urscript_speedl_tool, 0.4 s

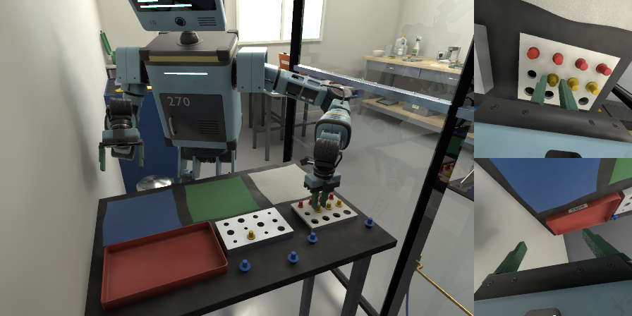R -387 428 807, 11 75 -66, 98 1 17, 110. L 275 581 786, 0 100 1, 94 0 35, 24. Base. Camera 629, -1 45 89, 100 2 0

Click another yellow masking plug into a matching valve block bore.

speedl(in_tool([0.000, 0.000, 0.000, 0.00, 0.00, 0.00]), a=5) # right
rq_move(0) # right
speedl(in_tool([0.000, 0.001, 0.023, 0.00, 0.00, 0.00]), a=5) # left
rq_move(198) # left
set_base([0.000, 0.000, 0.000])
